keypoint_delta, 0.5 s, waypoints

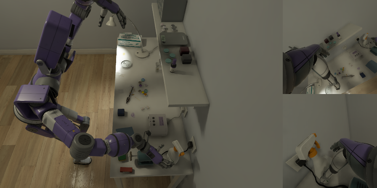R 179 1062 375, 72 62 29, 37 0 -93, 96, tips 15 -13 123, 21 106 124, 4 106 126, -13 107 122. L -134 526 842, -5 100 -1, -100 -5 -5, 96, tips 15 12 123, 21 -106 124, 4 -106 125, -13 -107 122. Camera 1194, 2 79 61, 100 -3 0

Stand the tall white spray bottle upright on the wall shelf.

R527524510498501502499501503t500500500i500500500m500500500 L500500500
